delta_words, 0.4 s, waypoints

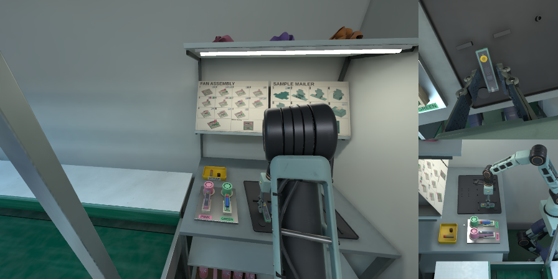R 269 569 465, 0 100 0, 99 0 -11, 38. Camera 605, 0 42 91, 100 0 0

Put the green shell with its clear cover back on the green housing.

R down 8 near 1
